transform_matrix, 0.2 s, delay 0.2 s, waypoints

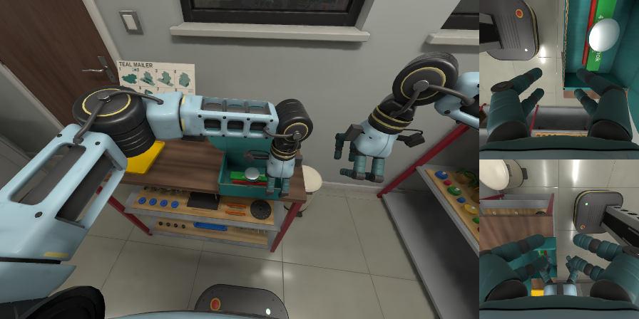R 419 -225 952, -3 10 -99, -100 1 3, 34, tips 19 -25 109, 19 25 110, -19 25 109, -19 -25 110. L 419 -66 863, 0 0 -100, 100 1 0, 49, tips 19 33 131, 19 -32 131, -19 -33 131, -19 33 131. Base. Head 6 49. Camera 132 6 1289, 66 7 -75, 10 -99 0
right matrix: -0.012 -0.999 -0.031 0.419 -0.994 0.008 0.105 -0.225 -0.105 0.032 -0.994 0.952; gripper: 0.034; thumb: 0.019 -0.025 0.109; index: 0.019 0.025 0.110; middle: -0.019 0.025 0.109; ring: -0.019 -0.025 0.110
left matrix: -0.006 1.000 0.000 0.419 1.000 0.006 0.003 -0.066 0.003 0.000 -1.000 0.863; gripper: 0.049; thumb: 0.019 0.033 0.131; index: 0.019 -0.032 0.131; middle: -0.019 -0.033 0.131; ring: -0.019 0.033 0.131
base: 0.000 0.000 0.000
head: 0.101 0.849

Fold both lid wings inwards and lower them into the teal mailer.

right matrix: -0.012 -0.999 -0.036 0.452 -0.994 0.008 0.108 -0.188 -0.107 0.037 -0.994 0.954; gripper: 0.033; thumb: 0.019 -0.025 0.110; middle: -0.019 0.025 0.110
left matrix: -0.006 1.000 0.000 0.432 1.000 0.006 0.003 -0.023 0.003 0.000 -1.000 0.886; gripper: 0.041; thumb: 0.019 0.028 0.131; index: 0.019 -0.027 0.131; middle: -0.019 -0.028 0.131; ring: -0.019 0.028 0.131
head: 0.104 0.848
